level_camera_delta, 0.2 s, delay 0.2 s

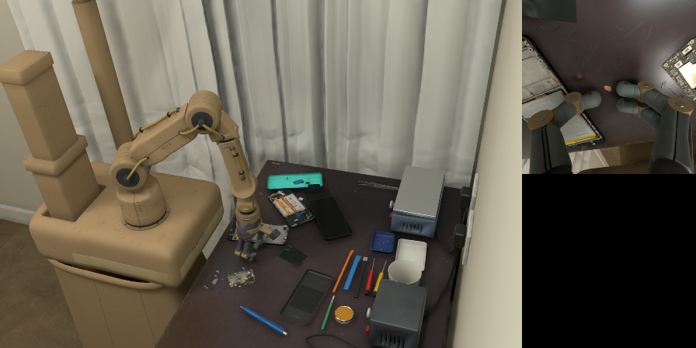R -117 1044 1027, 0 100 0, -54 0 -84, 14, tips 0 -15 108, 10 14 109, -10 14 109. Camera 1788, -6 61 79, 100 9 0

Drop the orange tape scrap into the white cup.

R499507501500500500499t500500499i500500500m500500500
